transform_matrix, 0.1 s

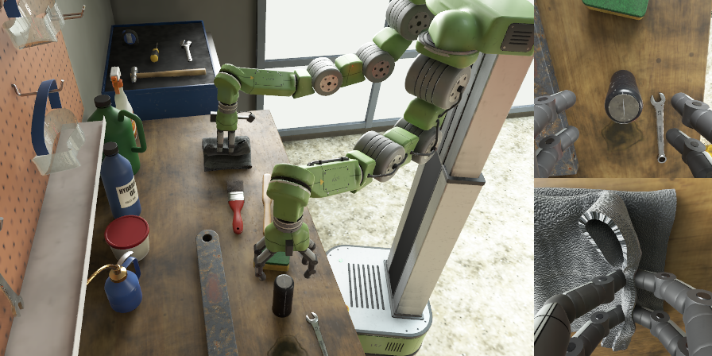R 638 3 58, 9 4 -100, -19 98 3, 2, tips 19 -2 146, 18 16 146, -18 14 146, -18 -4 147. L 413 555 155, -1 -1 -100, -99 -16 1, 84, tips 19 50 147, 18 -50 147, -18 -50 147, -18 50 147. Camera 424 1161 952, 4 -75 -66, -100 -8 3
right matrix: -0.978 -0.189 0.088 0.638 -0.186 0.982 0.045 0.003 -0.095 0.027 -0.995 0.058; gripper: 0.002; thumb: 0.019 -0.002 0.146; index: 0.018 0.016 0.146; middle: -0.018 0.014 0.146; ring: -0.018 -0.004 0.147
left matrix: 0.158 -0.987 -0.006 0.413 -0.987 -0.158 -0.005 0.555 0.004 0.007 -1.000 0.155; gripper: 0.084; thumb: 0.019 0.050 0.147; index: 0.018 -0.050 0.147; middle: -0.018 -0.050 0.147; ring: -0.018 0.050 0.147

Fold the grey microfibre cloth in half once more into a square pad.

right matrix: -0.976 -0.198 0.092 0.638 -0.195 0.980 0.041 0.004 -0.098 0.022 -0.995 0.056; gripper: 0.000; thumb: 0.019 0.027 0.125; index: 0.018 -0.026 0.119; middle: -0.018 -0.028 0.118; ring: -0.018 0.037 0.113
